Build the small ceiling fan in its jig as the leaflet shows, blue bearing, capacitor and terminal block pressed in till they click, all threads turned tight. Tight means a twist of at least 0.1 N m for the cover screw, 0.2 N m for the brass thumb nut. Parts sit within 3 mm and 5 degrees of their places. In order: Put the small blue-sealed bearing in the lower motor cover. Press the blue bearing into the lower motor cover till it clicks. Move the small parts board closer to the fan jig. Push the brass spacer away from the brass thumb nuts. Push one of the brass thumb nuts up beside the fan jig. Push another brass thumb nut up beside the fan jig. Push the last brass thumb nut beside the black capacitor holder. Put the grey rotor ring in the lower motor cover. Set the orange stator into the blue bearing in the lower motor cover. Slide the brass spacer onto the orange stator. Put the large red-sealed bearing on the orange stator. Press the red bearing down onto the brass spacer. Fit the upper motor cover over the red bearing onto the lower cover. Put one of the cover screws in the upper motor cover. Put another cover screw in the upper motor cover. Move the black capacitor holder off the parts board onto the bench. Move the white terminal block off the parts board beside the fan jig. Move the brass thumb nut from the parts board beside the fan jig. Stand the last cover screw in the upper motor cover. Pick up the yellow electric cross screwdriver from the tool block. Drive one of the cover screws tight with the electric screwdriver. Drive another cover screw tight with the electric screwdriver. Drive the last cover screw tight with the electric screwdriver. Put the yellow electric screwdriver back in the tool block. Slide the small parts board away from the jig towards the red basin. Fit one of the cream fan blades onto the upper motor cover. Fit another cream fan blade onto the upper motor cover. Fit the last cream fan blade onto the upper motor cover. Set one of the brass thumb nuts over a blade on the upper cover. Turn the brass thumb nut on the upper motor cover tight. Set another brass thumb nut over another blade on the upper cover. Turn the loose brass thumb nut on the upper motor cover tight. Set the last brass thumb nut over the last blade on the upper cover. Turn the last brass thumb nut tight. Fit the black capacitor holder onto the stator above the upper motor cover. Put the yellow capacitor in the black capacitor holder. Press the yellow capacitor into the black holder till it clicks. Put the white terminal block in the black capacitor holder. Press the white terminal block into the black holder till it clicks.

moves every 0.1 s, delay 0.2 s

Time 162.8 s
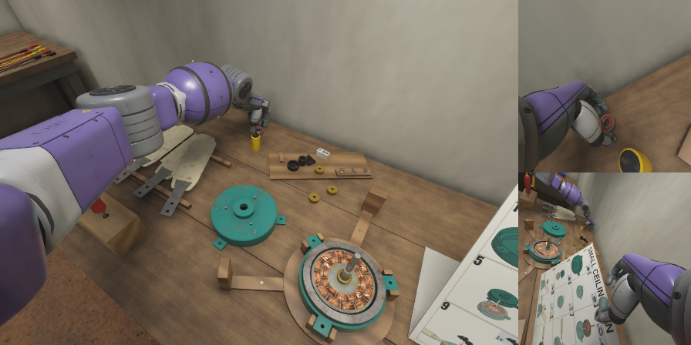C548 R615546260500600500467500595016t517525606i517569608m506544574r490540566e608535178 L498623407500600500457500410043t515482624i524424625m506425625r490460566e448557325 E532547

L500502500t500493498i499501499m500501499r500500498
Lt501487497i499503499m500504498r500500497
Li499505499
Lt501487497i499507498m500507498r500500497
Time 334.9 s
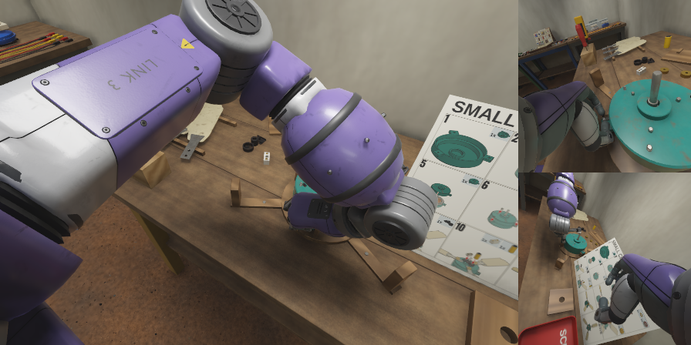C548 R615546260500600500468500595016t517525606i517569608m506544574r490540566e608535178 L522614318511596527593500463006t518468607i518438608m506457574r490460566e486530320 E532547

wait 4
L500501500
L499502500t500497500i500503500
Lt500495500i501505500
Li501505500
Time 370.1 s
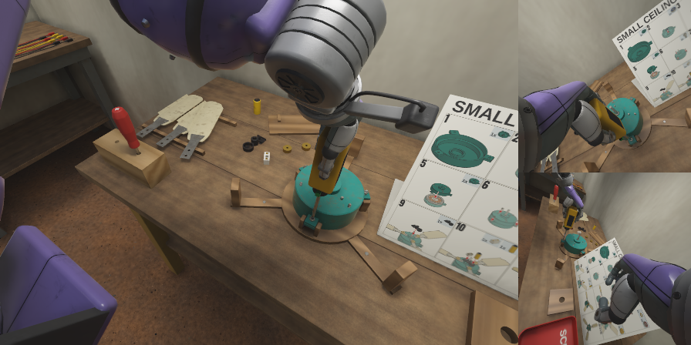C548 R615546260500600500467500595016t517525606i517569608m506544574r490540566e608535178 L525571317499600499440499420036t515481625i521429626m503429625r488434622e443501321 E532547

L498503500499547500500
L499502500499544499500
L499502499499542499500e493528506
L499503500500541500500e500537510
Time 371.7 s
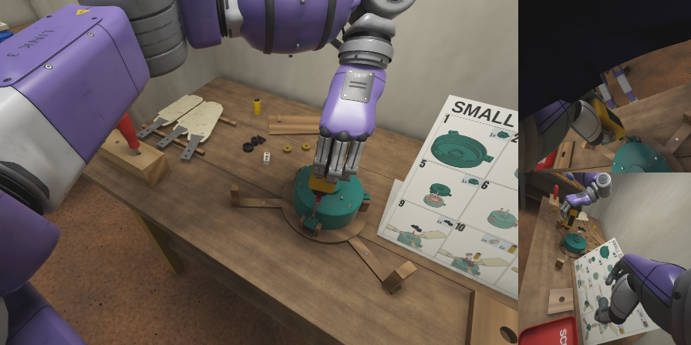C548 R615546260500600500468500595016t517525606i517569608m506544574r490540566e608535178 L523571317501600501541499591036t515481625i521430626m503429625r488434622e464526327 E532547

L501502501500549500500e522465485
L500502501500541501500e514478489
L500502501501526501500
L500502501500511501500
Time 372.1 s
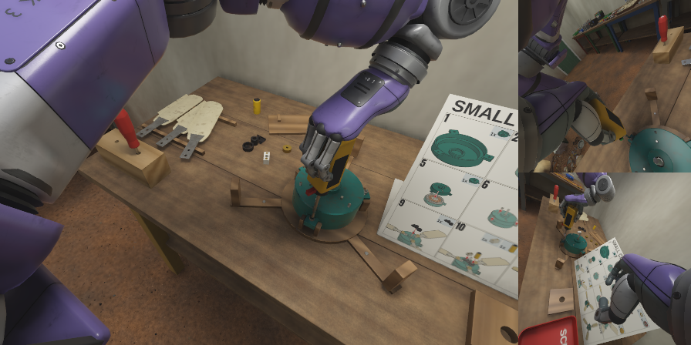C548 R615546260500600500467500595016t517525606i517569608m506544574r490540566e608535178 L523571318501600500591499541036t515481625i521430626m503429625r488434622e476512322 E532547

L500502501500503500500
hold
hold
L500499500
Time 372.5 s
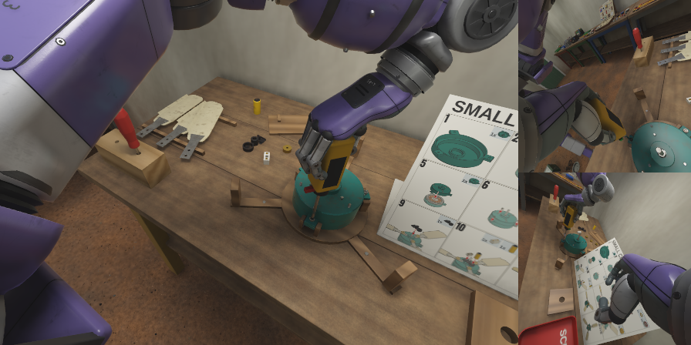C548 R615546260500600500467500595016t517525606i517569608m506544574r490540566e608535178 L523571318501600501597499525036t515481625i521430626m503429625r488434622e478510320 E532547

L500494500500499500500
L500492499500490500500e498495499
L499493499500477500500e494495500
L499496499500463500500e490500503
L499498499500452500500e483503506
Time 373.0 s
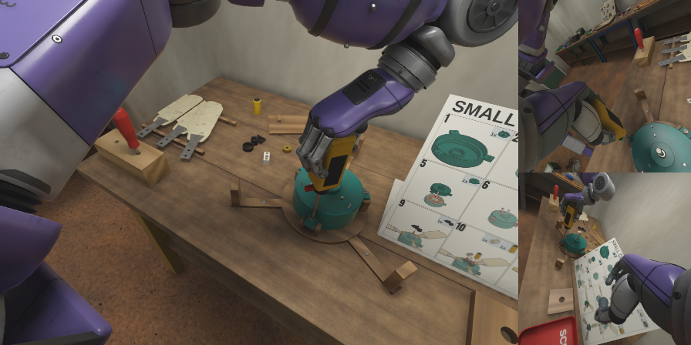C548 R615546260500600500467500595016t517525606i517569608m506544574r490540566e608535178 L523569318501600501596499529037t515481625i521430626m503429625r488434622e478509320 E532547

L499498499500447500500t502472493m501508498
L499498499500446500500e469501508
L500499498500446499500
L500499498500445499500
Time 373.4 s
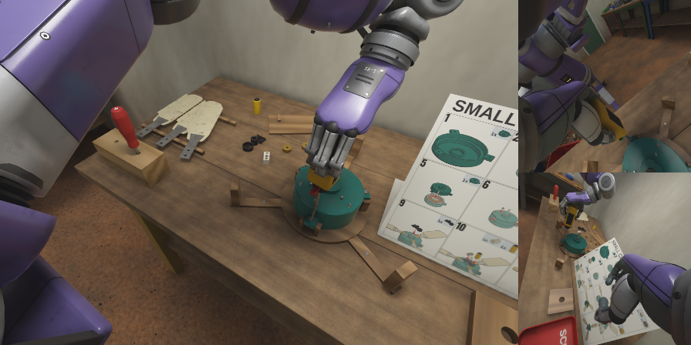C548 R615545260500600500467500595016t517525606i517569608m506544574r490540566e608535178 L523568317500600502559499581037t515481625i521430626m504429625r488433622e471509322 E532547

L500499498499445499500t501474493i499515496
L501499499499445500500e450508502
L501499499500445500500
L501499499500445499500e452493491
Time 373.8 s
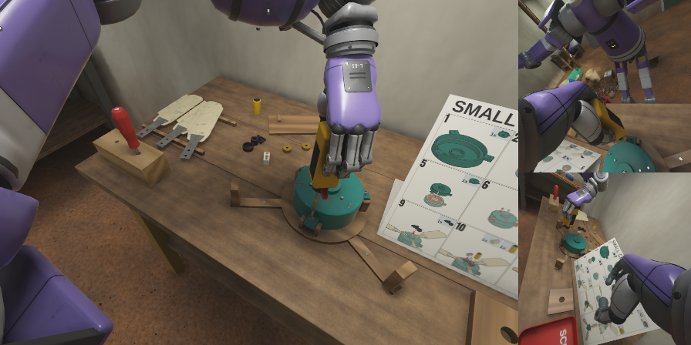C548 R615546260500600500467500595016t517525606i517569608m506544574r490540566e608535178 L523569317499600501484499599037t515480625i521429626m504429626r488433622e454510325 E532547

L501498499501446499500e459491489
L501498499501447499500
L502498499500452499500
L502498499500458499500e489472485
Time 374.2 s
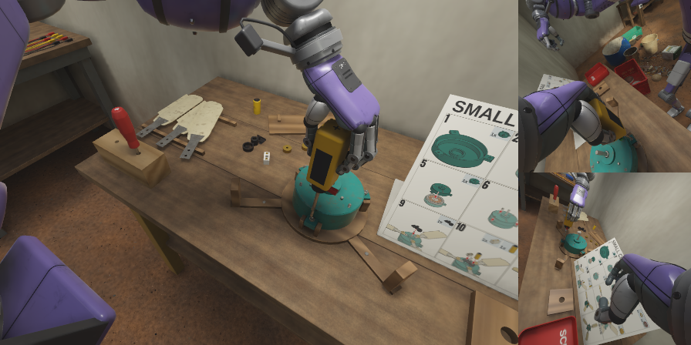C548 R615546260500600500467500595016t517525606i517569608m506544574r490540566e608535178 L523569317498600500419498558037t515481625i520429626m504429626r488433622e435509323 E532547

L501499500500463499500e496474487
L501499500500464500500e499485493
L501499500500464500500e502499500
L502499501500463500500e506506505
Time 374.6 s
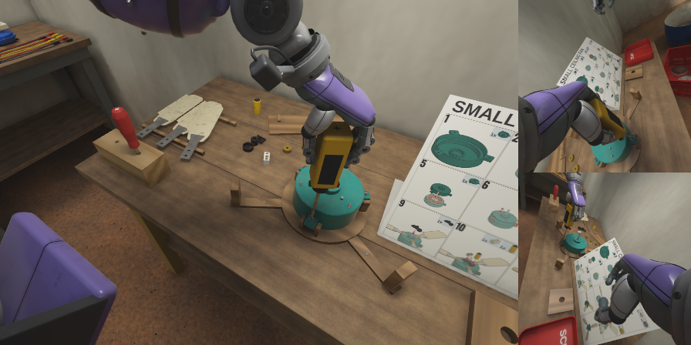C548 R615546260500600500467500595016t517525606i517569608m506544574r490540566e608535178 L524569317499600500400499500037t515481625i520429626m504429626r488433622e429500317 E532547

L501499501500459500500e513512510
L501498501501452500500e525514514
L501498502501447499500
L502499502500445499500
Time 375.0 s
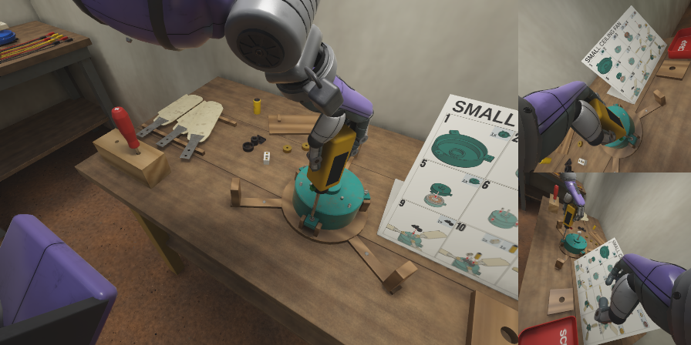C548 R615546260500600500468500595016t517525606i517569608m506544574r490540566e608535178 L524569317499600498414498448037t515481625i520429626m504429626r488433622e432502319 E532547

L501499501500444500500
L500500501500444501500
L499499501500450501500e549490493
L499499501500458501500e538489491
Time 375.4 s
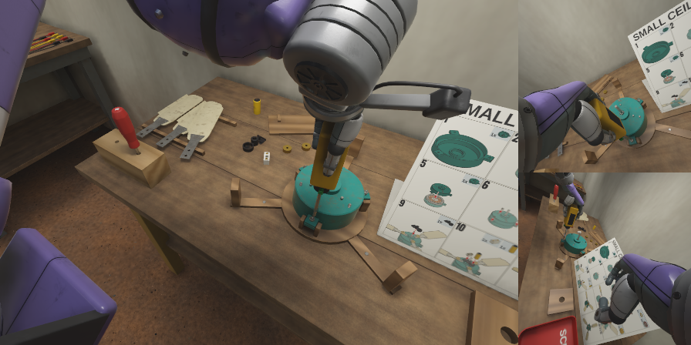C548 R615546260500600500468500595016t517525606i517569608m506544574r490540566e608535178 L525568317501600498475499403037t515481625i520429626m504429626r488433622e450501321 E532547

L499499500500472501500
L499499500500487501500
hold
hold
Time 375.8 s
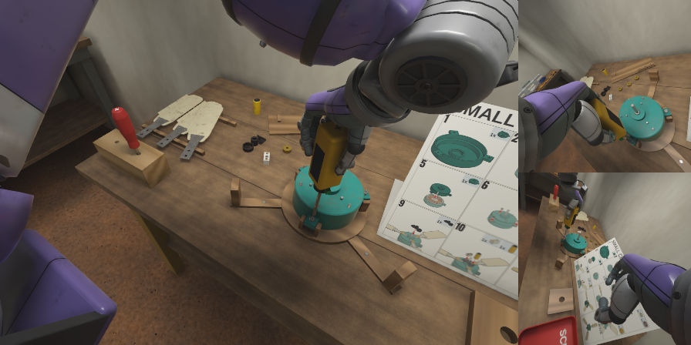C548 R615546260500600500467500595016t517525606i517569608m506544574r490540566e608535178 L524569318501600499534499406037t515481625i520429626m504429626r488433622e465498319 E532547

hold
Lt502474493m500508498
hold
hold
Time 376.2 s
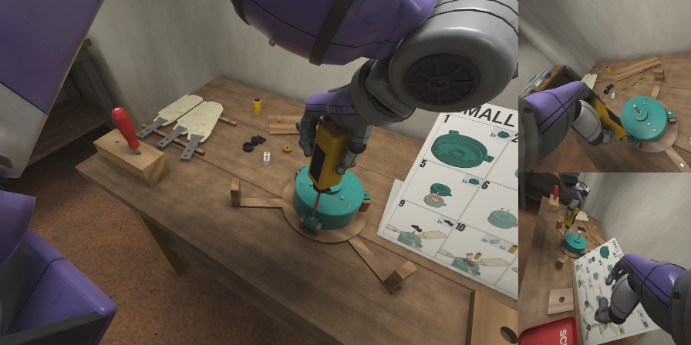C548 R615546260500600500467500595016t517525606i517569608m506544574r490540566e608535178 L524569318501600499537499407037t515481625i520429626m504429626r488433622e466498318 E532547

L500502498501500500500
L499504497501499499500
L499506497
L500505499500502500500
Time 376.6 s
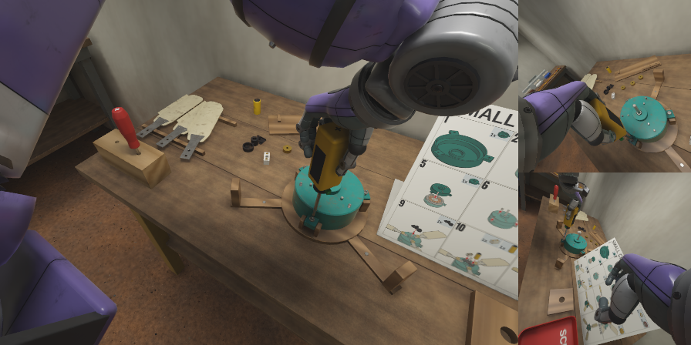C548 R615546260500600500468500595016t517525606i517569608m506544574r490540566e608535178 L524569318501600500537500407037t515481625i520429626m504429626r488433622e467498318 E532547

L500504500500513500500t502475493i500514496r501502500
L499503500500527500500e479500503
L499503500500541500500i500515496
L499502500499550500500t501471492i499517496m500509497r501503499e452506505
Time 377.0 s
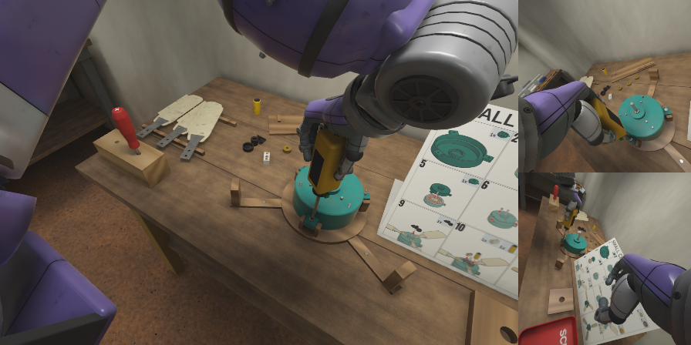C548 R615546260500600500467500595016t517525606i517569608m506544574r490540566e608535178 L524571317501600500526500403037t516480625i521429626m504429626r488433622e466499319 E532547

L499502500499554500500t501468490i499518495m500510497
L499503500500556500500t501467490i499519495e441517502
L499503500500554500500t501469491
L498503500500554500500i500518495
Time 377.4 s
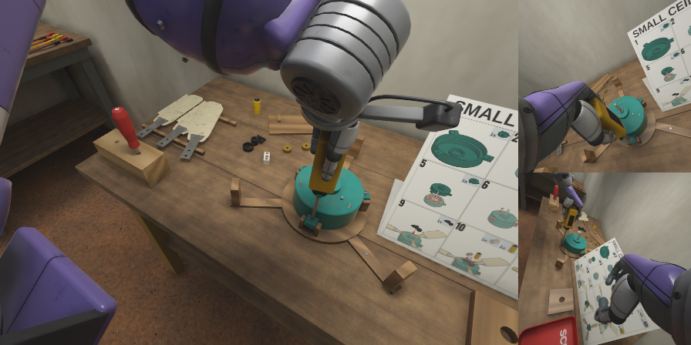C548 R615546260500600500467500595016t517525606i517569608m506544574r490540566e608535178 L524571317501600499457500410036t516480624i520429626m504429625r488434622e448501321 E532547

L498503501499549500500e465517496
L499503501499546500500t500470491m500509497r500502500
L500502501499542500500t500471492i500517496
L500502501499541500500e495522505
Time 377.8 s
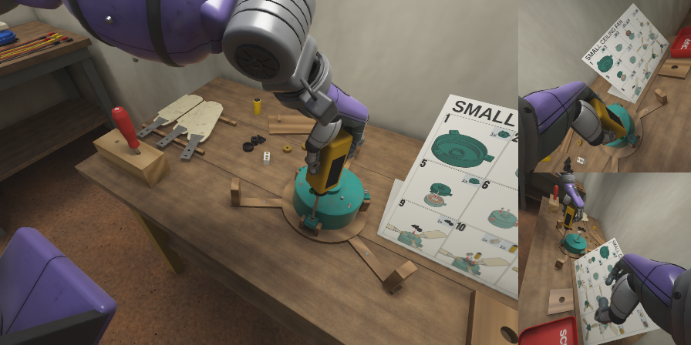C548 R615545260500600500468500595016t517525606i517569608m506544574r490540566e608535178 L524571317500600499408500461036t516480625i521429625m504429625r488434622e429508321 E532547

L500503501500541500500e502531509
L500503501500544500500t500472492r501503499e510537512
L499503500499550500500i499516496m500508498
L500503500499555500500t500473493
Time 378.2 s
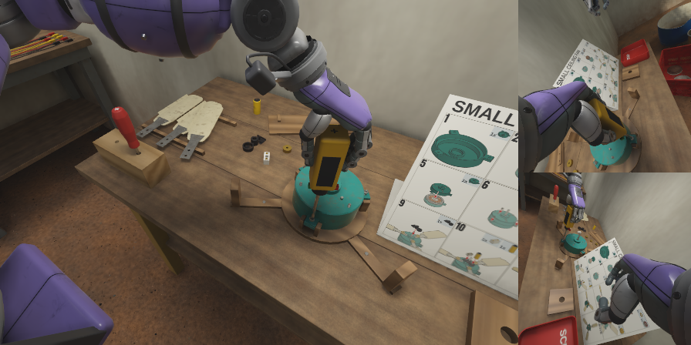C548 R615546260500600500468500595016t517525606i517569608m506544574r490540566e608535178 L524571317500600500402500519036t516480625i521429626m503429625r488433622e427516322 E532547

L500502500499556500500e543510511
L500502500500555501500
L501502500500555501500
L501502500500555501500e553500502
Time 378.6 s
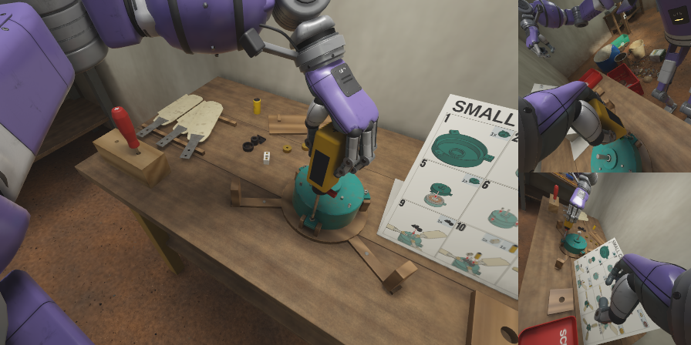C548 R615545260500600500467500595016t517525606i517569608m506544574r490540566e608535178 L524571318500600500443500582036t516480625i521429626m503429625r488434622e439525327 E532547

L501502500500556501500e552495498
L500502500500556501500
L501502500500555500500e542488492
L501502500501556500500e539472489
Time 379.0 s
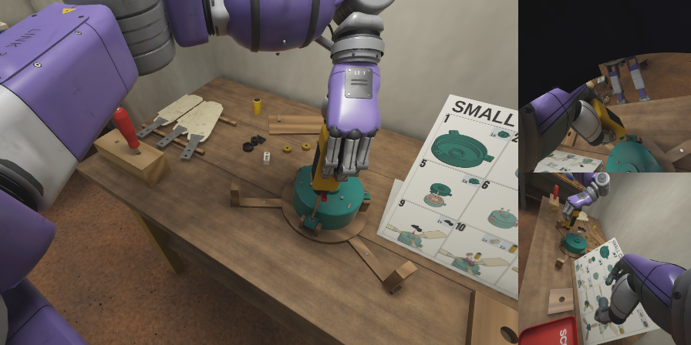C548 R615546260500600500468500595016t517525606i517569608m506544574r490540566e608535178 L524571318500600500517500599036t516481625i521429626m503429625r488434622e460525328 E532547

L501502500501556500500e533460484
L500502500501550501500e524467485
L500502501501543501500e515479489
L500502500500529500500e508490494
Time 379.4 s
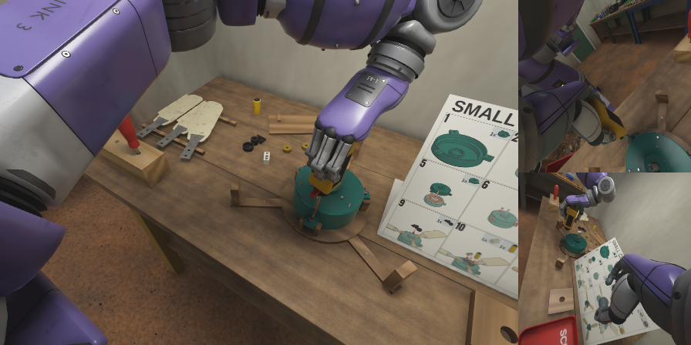C548 R615546260500600500467500595016t517525606i517569608m506544574r490540566e608535178 L524571318500600500582499557036t516481625i521429626m503429625r488434622e475516323 E532547

L500502500500513500500
hold
hold
hold
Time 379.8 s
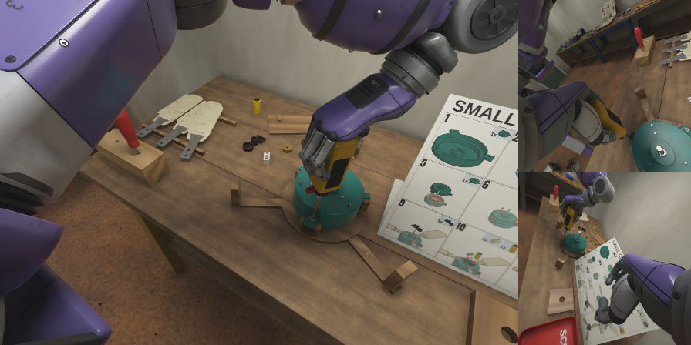C548 R615545260500600500468500595016t517525606i517569608m506544574r490540566e608535178 L524571317500600501597500526036t516481625i521429626m503429625r488434622e479510320 E532547

L500497500
L500493500500498500500
L500492500500487500500e498497500
L500494500500473499500e493498502
L500496501500459499500t499473493i500515496m501508497r500502499e489499504
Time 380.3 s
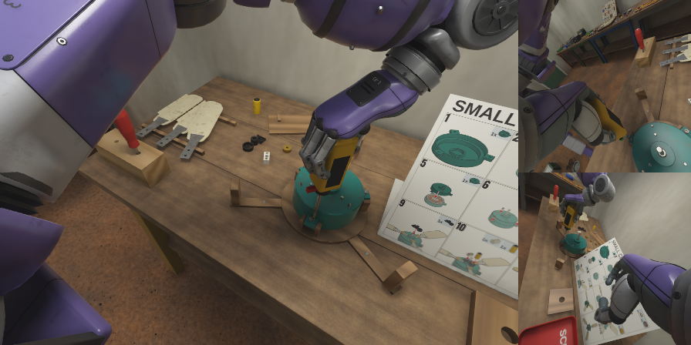C548 R615545260500600500467500595016t517525606i517569608m506544574r490540566e608535178 L524569317500600501596500528037t516481625i521429626m503429626r488434622e479509319 E532547

L499498501500450500500e480503507
L499499501500445500500e474503509
L499499500500444500500
L500498499500446500500t501472492i499516496m500509497
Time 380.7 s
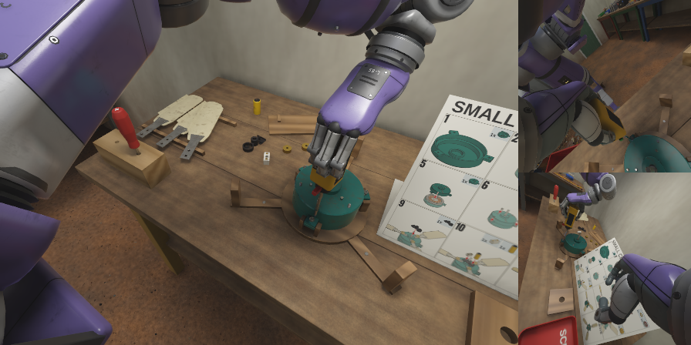C548 R615546260500600500467500595016t517525606i517569608m506544574r490540566e608535178 L524569318499600501562500578037t514481625i521429626m504429625r488433622e475509321 E532547

L499499500500445500500
L499499500500445499500t502471492e447508505
L499499500500445499500
L499499499499446499500
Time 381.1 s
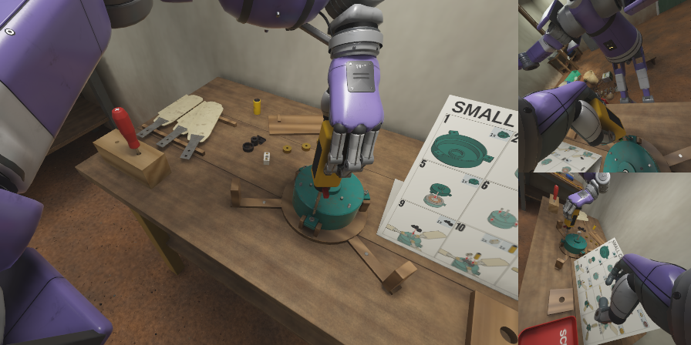C548 R615546260500600500467500595016t517525606i517569608m506544574r490540566e608535178 L524569318498600501488499599037t514480625i521429626m504429625r488433622e459511325 E532547

L500498499500446499500e453490490
L500498499500445499500
L500498499500448499500
L500498499500454499500
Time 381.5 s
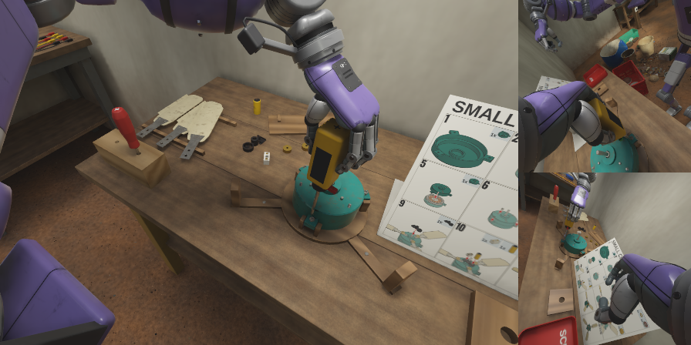C548 R615546260500600500467500595016t517525606i517569608m506544574r490540566e608535178 L524569318498600499421499562037t514480625i521429626m504429625r488433622e438511324 E532547

L500498499501462499500t502472492
L500498499501466500500e496477488
L500499499500465500500e499487493
L500499499500464500500e502497499
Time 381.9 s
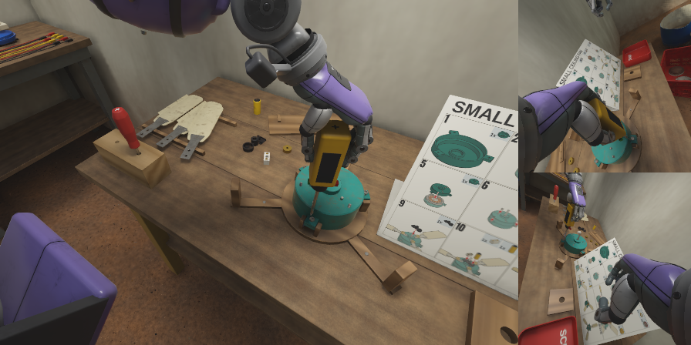C548 R615546260500600500468500595016t517525606i517569608m506544574r490540566e608535178 L524569318500600499400500503037t514480625i521429626m504429625r488433622e429501318 E532547

L501499500500464499500e505505504
L501499500500459499500e513512510
L501499500500452500500e525516515
L501498500500446500500t503472492e540508514
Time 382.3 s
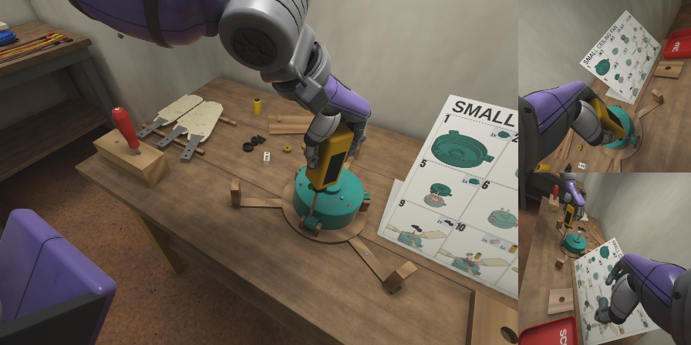C548 R615546260500600500467500595016t517525606i517569608m506544574r490540566e608535178 L524569317500600499411500454036t514480624i521429626m504429625r488433622e429499317 E532547

L501499500500444500500
L501498500501445500500
L501500499500444500500e559486495
L501500499500451500500e550487491
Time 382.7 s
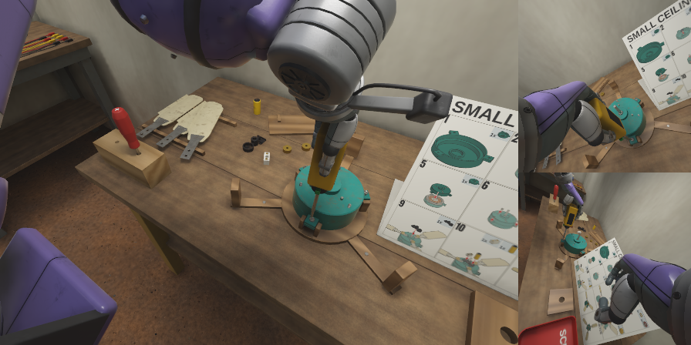C548 R615546260500600500468500595016t517525606i517569608m506544574r490540566e608535178 L524569317501600499468499405036t515480624i521429626m504429625r488433622e444502322 E532547

L500499500500458501500e541488489
L500498500500473501500
L500498500500487500500
hold
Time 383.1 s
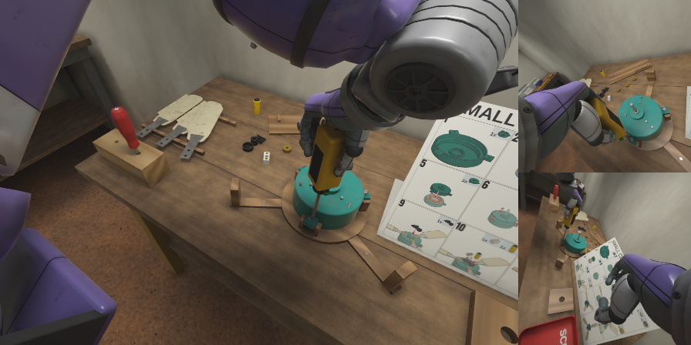C548 R615546260500600500468500595016t517525606i517569608m506544574r490540566e608535178 L524568317502600500532499405036t515480624i521429626m504429625r488433622e464497319 E532547

L499500500500500501500
hold
hold
hold
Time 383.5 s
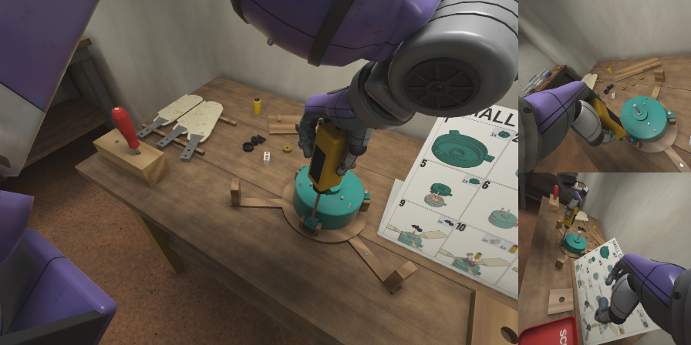C548 R615545260500600500467500595016t517525606i517569608m506544574r490540566e608535178 L524569317501600500537500407036t515480624i521429626m504429625r488433622e467497318 E532547

hold
L500501501500500499500
L501503502
L500505501
L500505500500503500500
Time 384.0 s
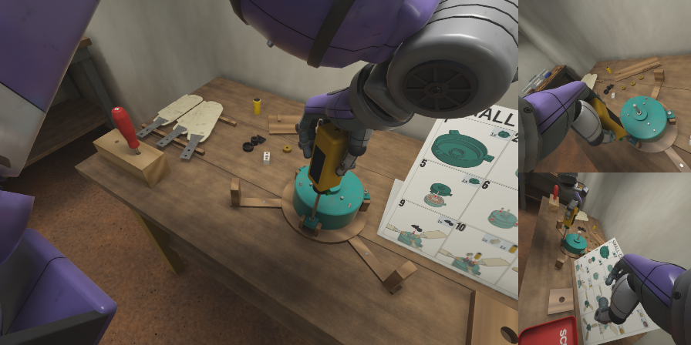C548 R615546260500600500467500595016t517525606i517569608m506544574r490540566e608535178 L524569318502600500537500407036t515480624i521429626m504429625r488433622e467497318 E532547

L500504500500514500500
L501503500500527500500
L500502499500540500500e466503505
L500502499499549500500
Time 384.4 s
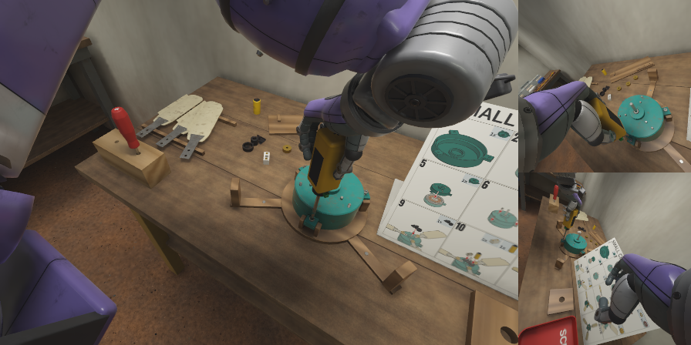C548 R615546260500600500467500595016t517525606i517569608m506544574r490540566e608535178 L524571318502600500525500403036t516480624i521429626m504429625r488433621e465498319 E532547

L499502499500554500500e446511504
L499502498500555500500
L499502498500556500500e446519499
L499502499500553500500
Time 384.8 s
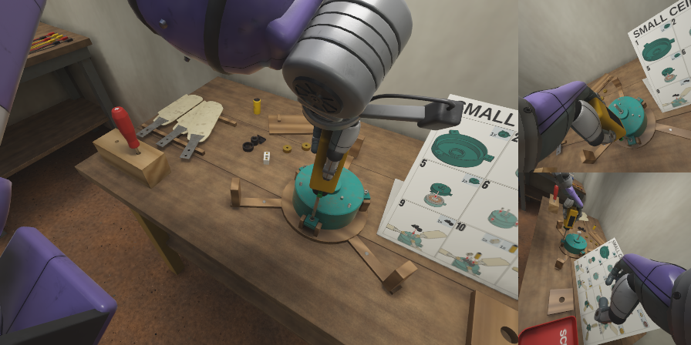C548 R615545260500600500467500595016t517525606i517569608m506544574r490540566e608535178 L525571317501600499456500410036t516480624i521429626m504429625r488433621e448501321 E532547

L499502499500549500500
L499502499499544500500e479511497
L499502500499541500500
L499502500499540499500e494525505
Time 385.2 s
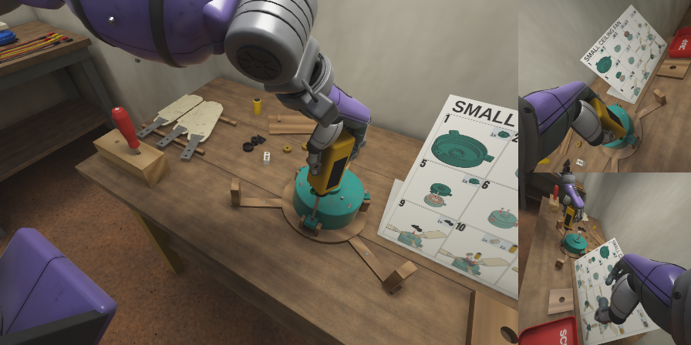C548 R615546260500600500467500595016t517525606i517569608m506544574r490540566e608535178 L524571317500600499407500462036t516480624i521429626m504429625r488433621e430508321 E532547

L499502500499541499500e500538510
L498502500500544500500e509542513
L499502500500550500500
L499502500499555501500
